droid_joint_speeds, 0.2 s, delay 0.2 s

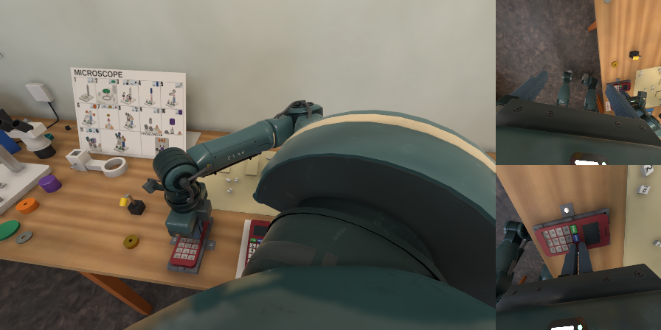R joints 53 60 -70 133 -111 93 44, 316 -214 830, 0 0 -100, 43 -90 0, 5. L joints 121 24 -98 83 -63 98 -122, 471 96 1120, 0 0 -100, 0 -100 0, 110. Torso joints 352. Base. Head -57 43. Camera 75 -69 1286, 40 -61 -68, -84 -55 0

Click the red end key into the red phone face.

[-0.08, -0.01, -0.05, -0.05, -0.12, -0.08, -0.02, 0.93, 0.00, 0.00, 0.00, 0.00, 0.00, 0.00, 0.00, 0.00, 0.000, 0.000, 0.000, 0.00, 0.00, 0.00]
